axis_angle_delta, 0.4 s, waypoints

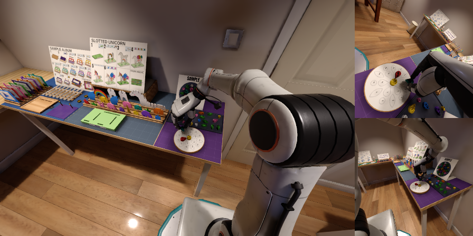R 480 268 68, 2 1 -100, -46 89 0, 7, tips 22 45 177, 23 84 178, 9 63 96, -14 58 86, -31 57 77. Camera 20 177 611, 68 17 -71, 25 -97 0

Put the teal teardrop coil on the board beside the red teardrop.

position: -1.6 -1.1 -0.1; rotation: -0.04 0.03 1.00 16.8; gripper: 0.0; thumb: 0.1 0.7 -0.2; index: 0.1 -0.5 -0.1; middle: 0.0 0.0 0.0; ring: 0.0 0.0 0.0; little: 0.0 0.0 0.0
